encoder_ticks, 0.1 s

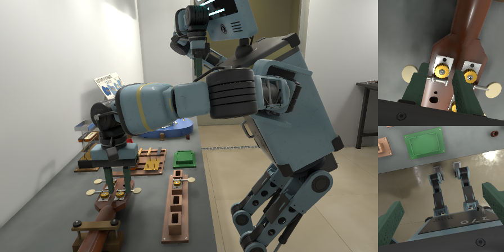R joints 148 9 -72 104 -54 102 -76, 299 17 339, 0 0 -100, 0 -100 0, 110. L joints -45 125 63 88 100 -79 -64, 550 392 77, 0 0 -100, 100 -4 0, 34. Torso joints 397. Base. Camera 375 1026 430, -3 -96 -28, -100 4 -4
3732,2153,1233,3236,1431,3211,1186,110,1541,3465,2768,3045,3191,1152,1325,34,397,0,0,2048

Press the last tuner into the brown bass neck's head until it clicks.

3732,2152,1233,3237,1431,3211,1187,110,1569,3443,2766,3097,3192,1133,1354,34,397,0,0,2048
